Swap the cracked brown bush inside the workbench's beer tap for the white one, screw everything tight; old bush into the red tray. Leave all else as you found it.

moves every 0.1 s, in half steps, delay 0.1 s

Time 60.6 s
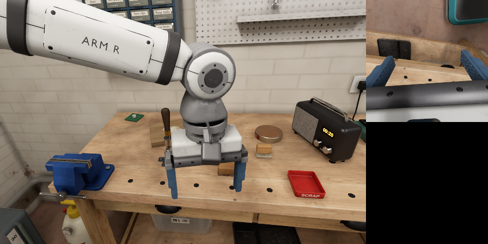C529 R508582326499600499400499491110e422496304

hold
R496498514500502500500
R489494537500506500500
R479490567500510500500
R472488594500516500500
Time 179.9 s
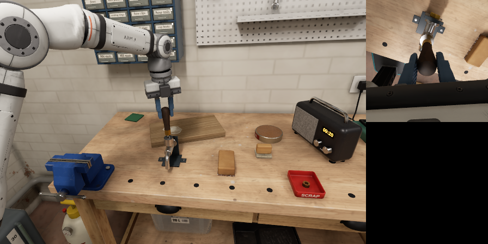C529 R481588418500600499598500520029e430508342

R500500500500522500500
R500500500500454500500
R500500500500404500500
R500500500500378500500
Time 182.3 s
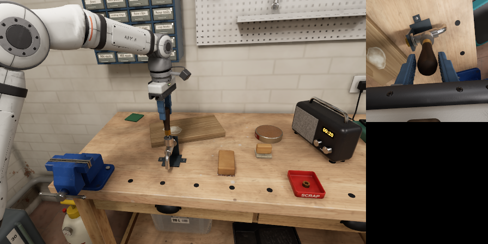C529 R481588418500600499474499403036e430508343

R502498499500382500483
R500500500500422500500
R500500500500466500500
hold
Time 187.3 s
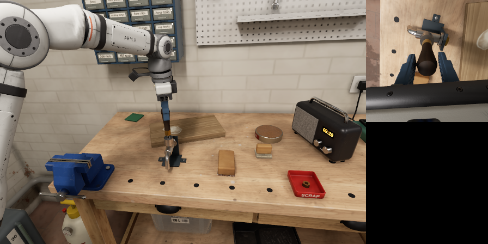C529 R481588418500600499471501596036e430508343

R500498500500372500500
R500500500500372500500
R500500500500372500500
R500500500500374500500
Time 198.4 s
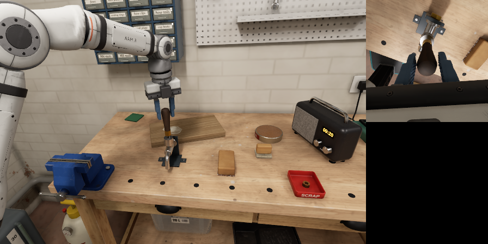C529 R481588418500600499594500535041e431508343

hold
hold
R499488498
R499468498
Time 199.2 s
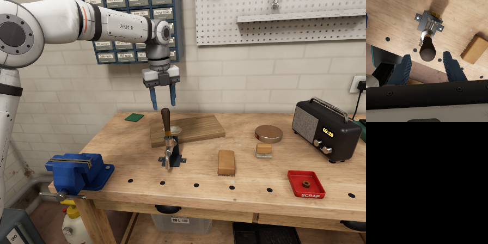C529 R480576417500600499593500537052e429507341

R466450448500422500538
R461458441500410500500
R465470449500418500500
R475478461500438500500
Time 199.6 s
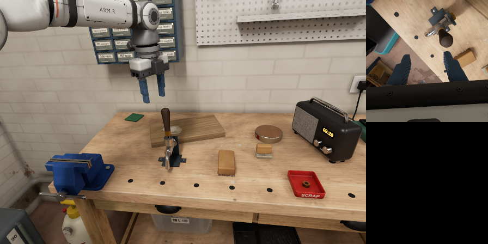C529 R474566407500600500561500579059e423502332

R484486477500462500500
hold
R499500498498496501500
hold
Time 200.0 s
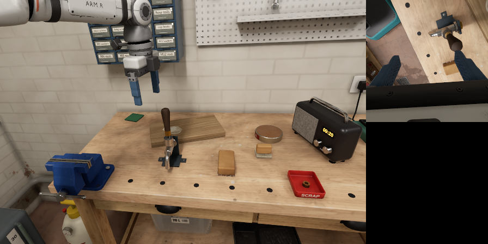C529 R471564403500600500541500591090e419499326

hold
hold
hold
hold
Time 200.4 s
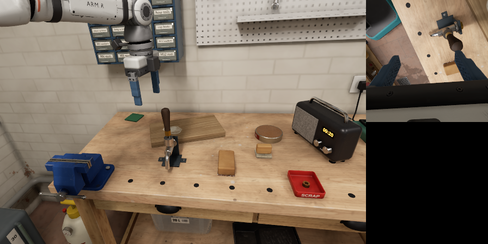C529 R471564403500600499541501591090e420499326

hold
hold
hold
hold
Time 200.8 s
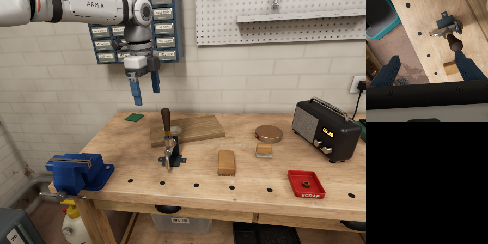C529 R471564403500600499541501591090e420499326

done
